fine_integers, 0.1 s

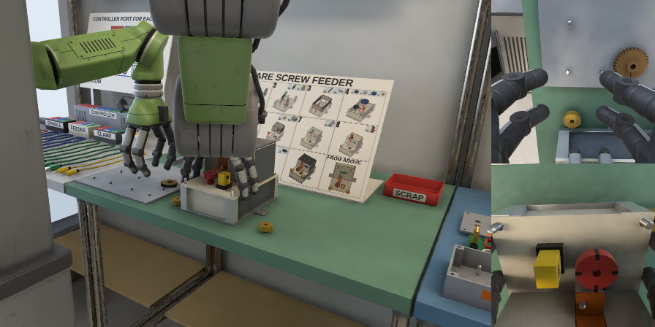R 359 -4 62, 0 0 -100, 1 100 0, 126, tips 18 -74 146, 18 72 146, -18 72 146, -18 -73 146. L 338 161 75, 0 0 -100, 100 -1 0, 44, tips 18 30 147, 18 -30 146, -18 -30 147, -18 30 147. Base. Camera -265 -447 335, 82 50 -29, 53 -85 3
35932,-430,6248,154,31398,62,12610,1835,-7368,14626,1842,7215,14609,-1842,7240,14628,-1842,-7326,14611,33754,16063,7485,22307,22117,-7,4388,1842,3008,14654,1842,-2981,14645,-1842,-3013,14654,-1842,3010,14667,0,0,0

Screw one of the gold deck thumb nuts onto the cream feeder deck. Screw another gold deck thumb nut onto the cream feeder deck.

35463,-463,8700,163,31397,97,12610,1835,-8168,14326,1842,8115,14309,-1842,8040,14328,-1842,-8125,14311,33750,16065,7513,22306,22116,-7,4442,1842,3014,14653,1842,-3034,14651,-1842,-3050,14651,-1842,3059,14666,10,11,2
